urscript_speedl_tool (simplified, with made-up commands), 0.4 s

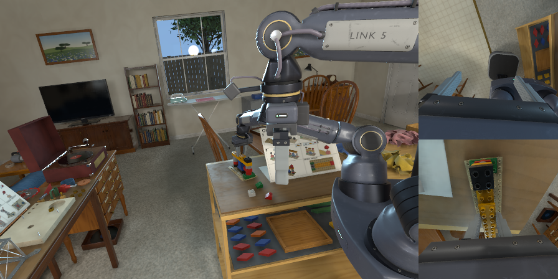R 130 527 1211, -9 96 25, -94 0 -35, 31. L 119 199 397, 0 100 0, 28 0 96, 110. Base. Camera 661, -4 33 94, 99 11 0

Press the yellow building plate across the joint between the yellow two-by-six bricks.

right: speedl(in_tool([0.010, 0.000, 0.023, 0.00, 0.00, 0.00]), a=5)
right: rq_move(255)
left: speedl(in_tool([-0.001, -0.001, 0.000, 0.00, 0.00, 0.00]), a=5)
left: rq_move(0)
set_base([0.000, 0.000, 0.000])
